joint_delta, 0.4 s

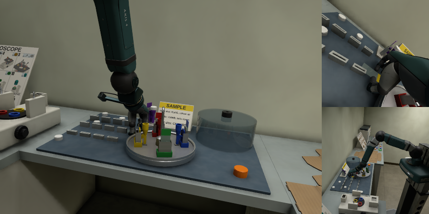R joints 31 69 93 -20 0, 577 -290 4, 2 -1 -100, 86 -51 2, 12, tips 17 26 106, 18 62 108, 6 45 64. Torso joints 827. Base. Camera -186 -270 313, 96 -12 -26, -10 -99 7

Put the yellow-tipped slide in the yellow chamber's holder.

R500492506503500488t500502499i501495498m500500500
